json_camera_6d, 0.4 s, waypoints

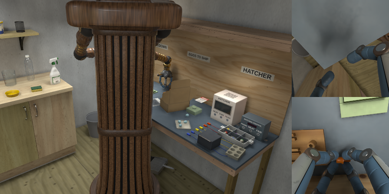R 201 -112 2584, -4 91 42, 13 -42 90, 18, tips 0 -19 178, 19 0 179, 0 19 179, -19 0 178. L -283 -217 2458, -3 91 42, 78 28 -56, 46, tips 0 32 163, 144 0 159, 0 -33 163, -146 0 157. Base. Camera 1858, 3 -91 -42
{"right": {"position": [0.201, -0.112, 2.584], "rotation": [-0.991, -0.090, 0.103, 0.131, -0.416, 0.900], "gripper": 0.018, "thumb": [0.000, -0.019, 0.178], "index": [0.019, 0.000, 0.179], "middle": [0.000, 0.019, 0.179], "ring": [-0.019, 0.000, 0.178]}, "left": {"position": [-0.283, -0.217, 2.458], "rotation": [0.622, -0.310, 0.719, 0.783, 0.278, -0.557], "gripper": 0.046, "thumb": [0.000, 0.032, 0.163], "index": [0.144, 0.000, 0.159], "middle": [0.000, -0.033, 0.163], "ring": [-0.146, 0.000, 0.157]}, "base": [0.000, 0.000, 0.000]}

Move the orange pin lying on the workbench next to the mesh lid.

{"right": {"position": [0.115, -0.080, 2.467], "rotation": [-0.977, 0.061, -0.206, -0.212, -0.417, 0.884], "gripper": 0.004, "thumb": [0.000, -0.013, 0.176], "index": [0.010, 0.000, 0.174], "middle": [0.000, 0.011, 0.175], "ring": [-0.011, 0.000, 0.174]}, "left": {"position": [-0.284, -0.217, 2.457], "rotation": [0.622, -0.311, 0.719, 0.783, 0.277, -0.557], "gripper": 0.046, "thumb": [0.000, 0.033, 0.163], "index": [0.147, 0.000, 0.156], "middle": [0.000, -0.033, 0.163], "ring": [-0.146, 0.000, 0.158]}, "base": [0.000, 0.000, 0.000]}
